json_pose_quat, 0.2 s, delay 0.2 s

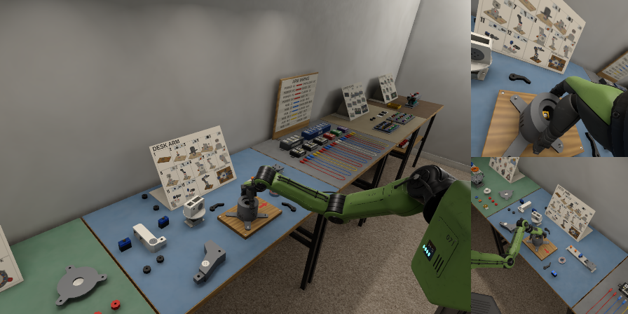R 551 -498 86, 0 -1 -100, 38 -92 1, 96, tips 14 -11 123, 23 103 125, 5 103 125, -10 42 59. Base. Camera 537 504 826, 7 -88 -46, -99 -11 6
{"arm": {"position": [0.551, -0.498, 0.086], "rotation": [0.004, 0.981, 0.194, 0.001], "gripper": 0.096, "thumb": [0.014, -0.011, 0.123], "index": [0.023, 0.103, 0.125], "middle": [0.005, 0.103, 0.125], "ring": [-0.010, 0.042, 0.059]}, "base": [0.000, 0.000, 0.000]}

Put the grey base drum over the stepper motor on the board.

{"arm": {"position": [0.551, -0.498, 0.090], "rotation": [0.004, 0.981, 0.192, 0.001], "thumb": [0.015, -0.010, 0.124], "middle": [0.006, 0.104, 0.125], "ring": [-0.010, 0.041, 0.065]}}
